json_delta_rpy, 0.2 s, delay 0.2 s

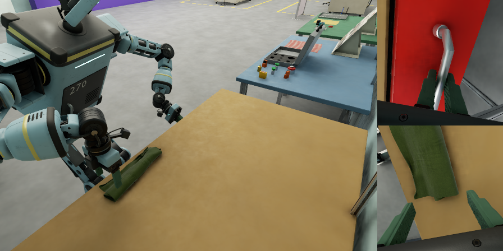R 465 -337 878, 1 -1 -100, 98 -21 1, 80. L 486 236 708, 86 -19 -47, -46 11 -88, 14. Base. Camera 895 -703 1438, -32 75 -58, 92 38 -1

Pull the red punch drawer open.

{"left": {"position": {"x": -12.6, "y": 2.1, "z": -0.2}, "grip": 0.00}}
